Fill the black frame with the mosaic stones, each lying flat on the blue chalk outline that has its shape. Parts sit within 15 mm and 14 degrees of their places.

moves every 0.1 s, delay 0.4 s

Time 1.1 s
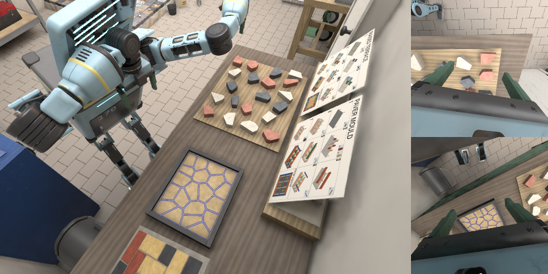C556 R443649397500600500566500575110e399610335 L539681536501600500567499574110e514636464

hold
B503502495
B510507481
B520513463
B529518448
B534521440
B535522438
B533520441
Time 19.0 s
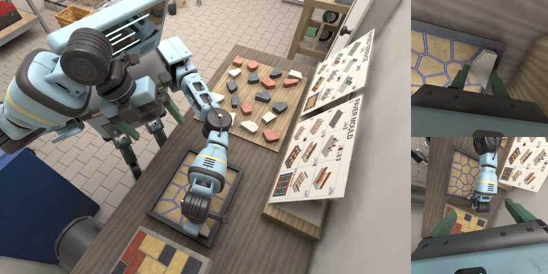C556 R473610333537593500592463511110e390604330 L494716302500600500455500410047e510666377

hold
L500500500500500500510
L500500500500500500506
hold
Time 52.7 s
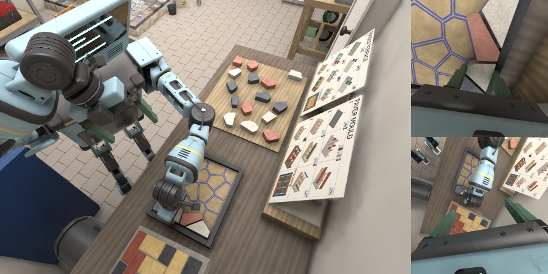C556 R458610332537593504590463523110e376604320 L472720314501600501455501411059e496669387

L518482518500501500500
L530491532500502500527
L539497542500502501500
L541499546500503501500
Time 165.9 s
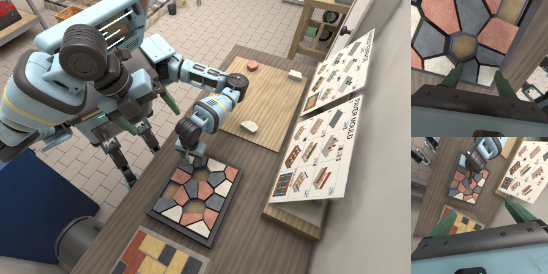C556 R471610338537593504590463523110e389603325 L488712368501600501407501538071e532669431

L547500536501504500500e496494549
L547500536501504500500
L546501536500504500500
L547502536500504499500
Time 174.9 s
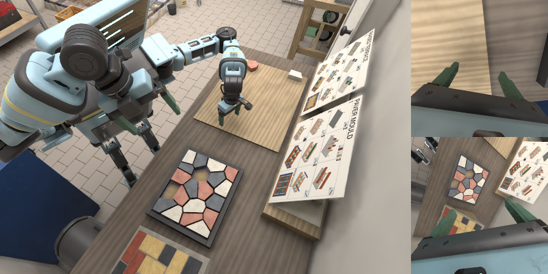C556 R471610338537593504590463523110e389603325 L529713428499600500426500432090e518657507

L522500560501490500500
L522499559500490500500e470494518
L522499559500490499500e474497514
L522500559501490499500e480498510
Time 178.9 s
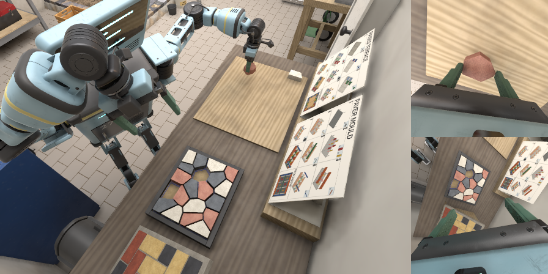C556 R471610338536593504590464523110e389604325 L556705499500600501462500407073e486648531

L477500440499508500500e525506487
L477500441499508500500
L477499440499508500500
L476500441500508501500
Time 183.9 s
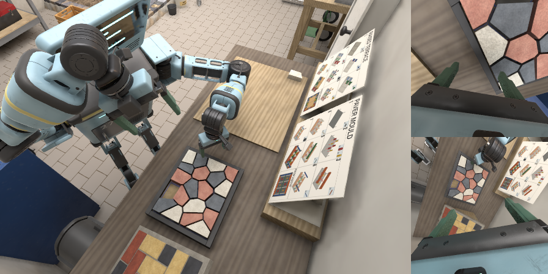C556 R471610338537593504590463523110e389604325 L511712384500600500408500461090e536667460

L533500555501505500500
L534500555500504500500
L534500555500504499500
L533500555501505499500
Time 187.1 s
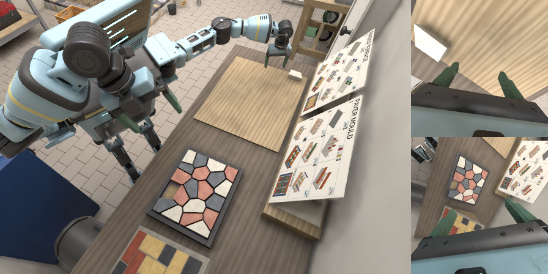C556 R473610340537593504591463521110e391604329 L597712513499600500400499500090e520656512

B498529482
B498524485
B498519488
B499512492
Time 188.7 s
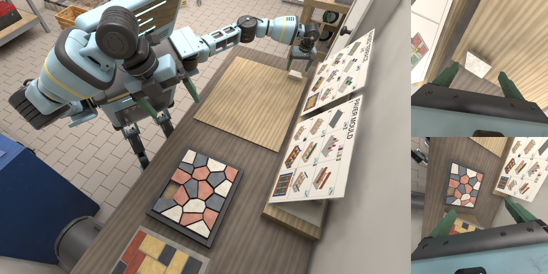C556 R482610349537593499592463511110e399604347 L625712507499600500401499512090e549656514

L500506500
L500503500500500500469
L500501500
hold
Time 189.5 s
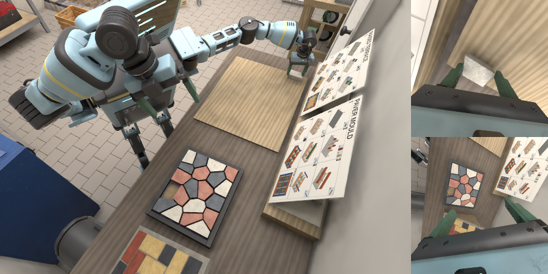C556 R482610350537593499592463511110e399604348 L626721507499600500401499512072e550657513

L489465489500505499500
L480465477500508500500
L470476465500510500500e483493520
L462489457500511500500e484495519
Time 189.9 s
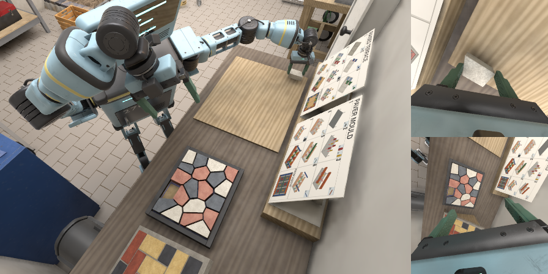C556 R482610350537593499592464511110e399604348 L625717507499600500401499512071e549657514

L458497453500512501500e486496515
L457499452499512501500e489497511
L457500451499512501500e494499506
L456500451500512501500e498500502
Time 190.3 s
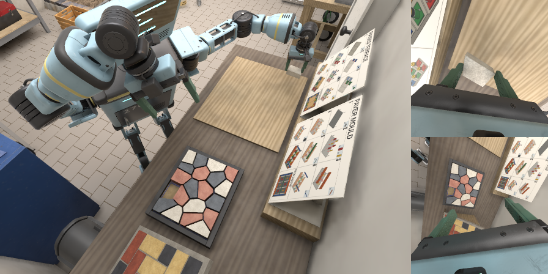C556 R482610350537593499592463511110e399604348 L615706495500600501403500525071e544653521

L456500451500512500500e503501497
L456500451499512500500e506502494
L456500451499512501500e511505489
L456501452500512501500
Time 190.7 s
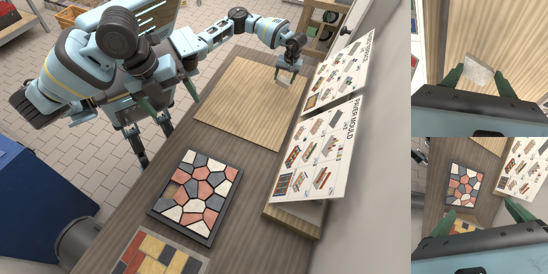C556 R482610350537593499592464511110e399604348 L594705472500600501410499544071e539652526

L456501451500512501500
L456500452500512501500
L455500452500512501500
L456500453499512500500
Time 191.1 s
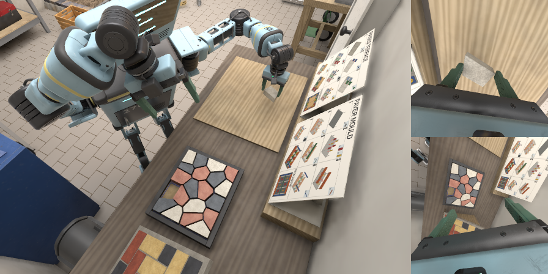C556 R482610350537593499592464511110e399604347 L575705452500600501420499559071e543653522

L456500453499512500500
L455500453500511501500
L456499453500511501500e521514440
L456499454500512500500e516512435
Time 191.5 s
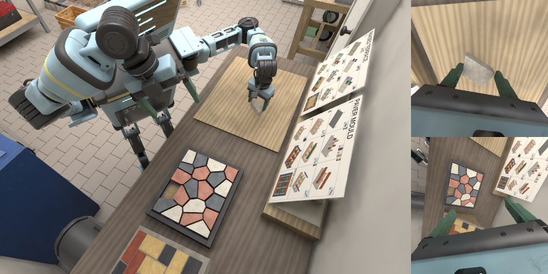C556 R482610349537593499592464511110e399604347 L555705431500600501432499573071e553657508

L455499454500512500500e511511432
L455500454499512501500e504510430
L455500454499512500500e498508430
L455499454500512500500e492506430
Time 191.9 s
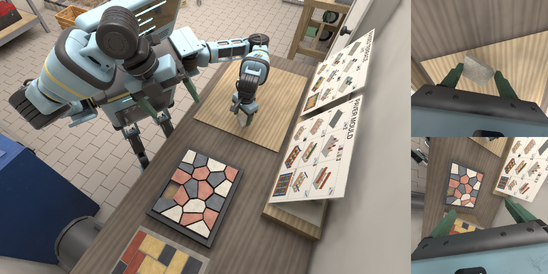C556 R482610349537593499592464511110e399604348 L536705411500600502446499584071e562664482

L454499454500512501500e486496432
L455500454500512500500e482491437
L455499454499512500500e476493439
L455499455499512500500e471497443
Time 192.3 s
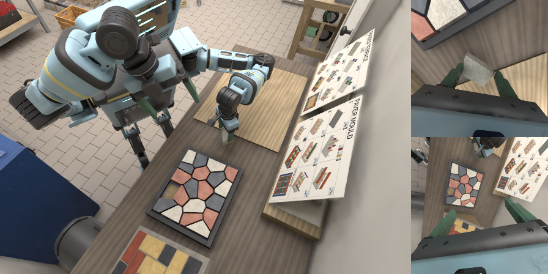C556 R482609350537593499592464511110e399604348 L516705391500600501462499592071e561667450

L455499455499512500500
L454498455499512500500
L454500455500512501500
L455501455499511501500
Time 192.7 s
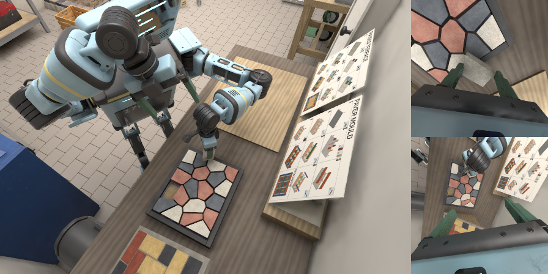C556 R482610349537593499592464511110e399604348 L499706373501600502477499597071e554665429

L458504458499511500500
L464506464499510500500
L472504472499508500500
L481502480499505500500
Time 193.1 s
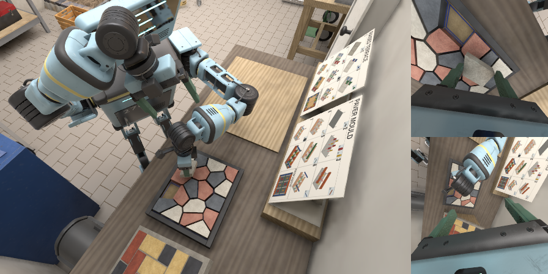C556 R482610349537593499592464511110e399604348 L476706351501600501497499600071e532664402

L491500489
L498500496500501500500
hold
hold
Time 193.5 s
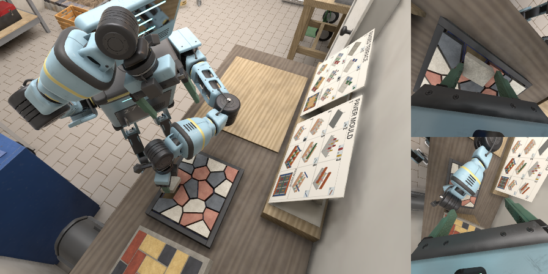C556 R482610349537593499592463511110e399604348 L463708340501600501508499600071e519663394

hold
hold
L501502501
L501507501500500501500
L501516500
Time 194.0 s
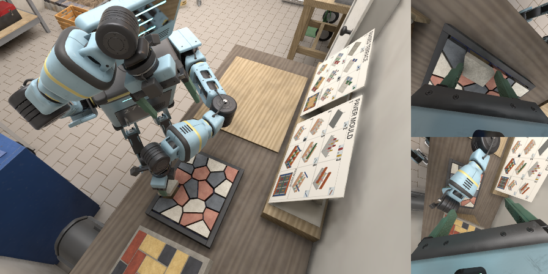C556 R482610349537593499592463511110e399604347 L462708338501600501510499600071e515663392

L501523500
L500518500
L499509500
hold
L500500501
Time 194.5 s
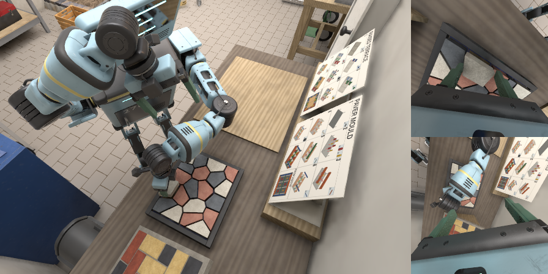C556 R482610350537593499592463511110e399604347 L462712338500600501510499600071e516665393

hold
hold
L500500500500500500510
L500500500500500500506
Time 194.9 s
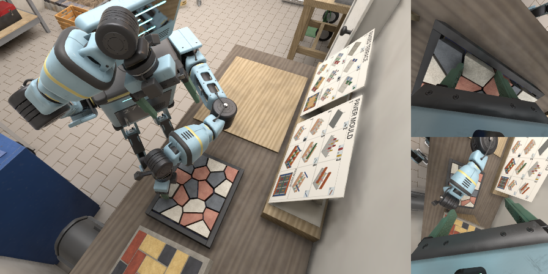C556 R482610349537593499592463511110e399604347 L462718338500600501510499600071e516668393

hold
hold
L500498500
L500488500
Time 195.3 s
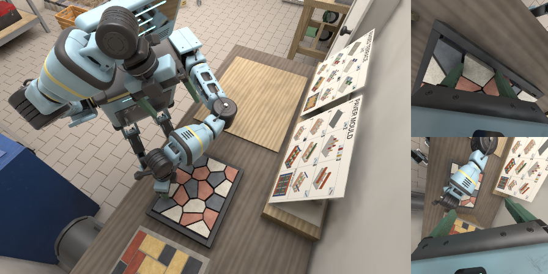C556 R482610349537593499592463511110e399604347 L462718338500600501510499600081e516668393

L500476500
L501465500500498500500
L503457501500496500533
L508452503500494500500e505463503
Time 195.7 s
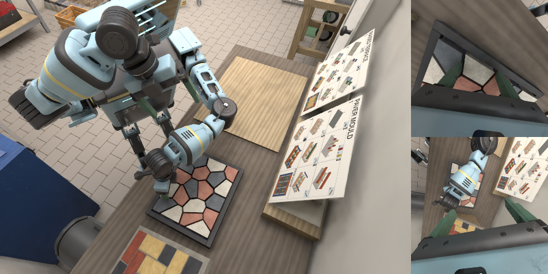C556 R482610349537593499592463511110e399604347 L463717338500600501510499600077e516667393

L515450506500492500500e510460507
L525456509500492500500e517461514
L535466513500492500500e526471521
L545480516500492500500e532483525
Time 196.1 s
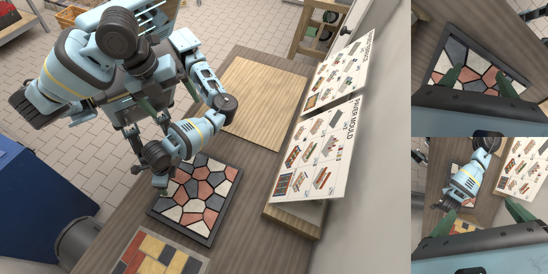C556 R482610349537593499592463511110e399604347 L463700339500600501506499600090e517656393

L550495518501492500500e535489529
L548500517501492500500e532491529
L542501516500493500500
L532500512500495500500
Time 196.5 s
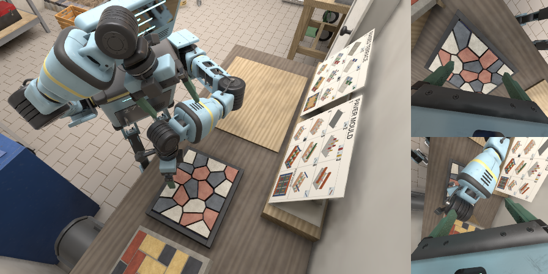C556 R482610350537593499592463511110e399603347 L476683343500600500493500600110e528643401

L522500508500497499500
L510500503
hold
L500500500
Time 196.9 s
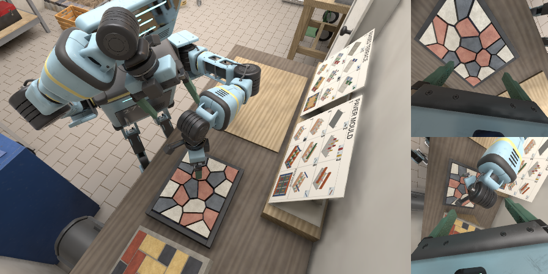C556 R482610349537593499592463511110e399604348 L496682350500600500482500598110e540642413

hold
hold
hold
hold
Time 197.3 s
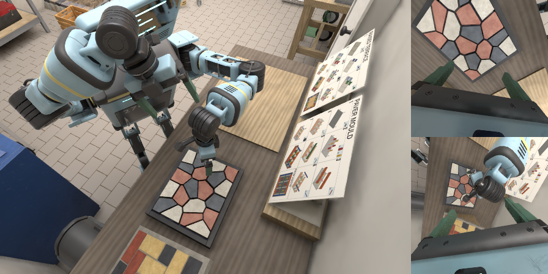C556 R482610349537593499592463511110e399604348 L500682351501600501481500598110e542642414

hold
hold
hold
hold
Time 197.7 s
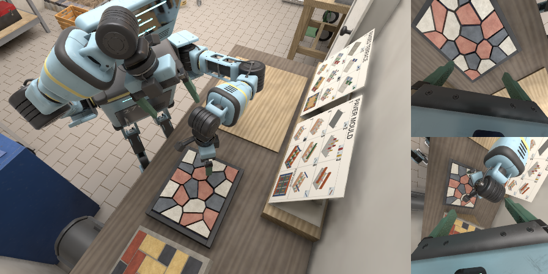C556 R482610350537593499592463511110e399604348 L500682352501600501481500598110e542642414

hold
hold
hold
hold
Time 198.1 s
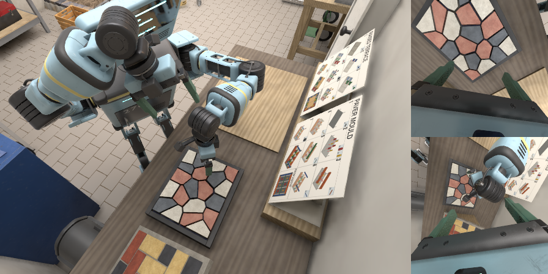C556 R482610349537593499592463511110e399604348 L500682352501600501481500598110e542642414

hold
hold
hold
hold
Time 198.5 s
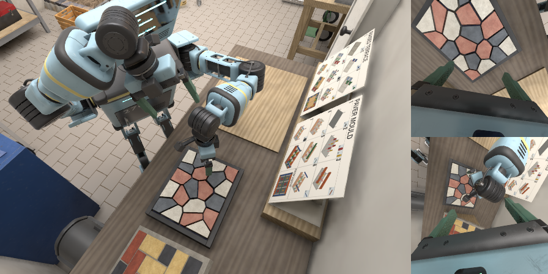C556 R482610349537593499592463511110e399604348 L500682352501600501481500598110e542642414

done
